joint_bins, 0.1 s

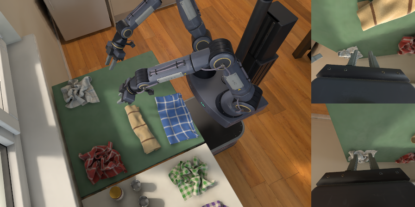R joints 28 20 21 98 -25 29 -8, 572 -309 917, 57 10 -81, -17 98 1, 32. L joints -50 47 -32 79 15 33 -15, 595 -79 933, 49 -30 -82, 52 85 0, 32. Torso joints 404. Base. Camera 651 490 1867, -19 -44 -88, -90 44 -3

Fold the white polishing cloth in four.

128 132 126 124 127 122 129 74 129 138 128 116 131 128 131 73 128 128 128 128
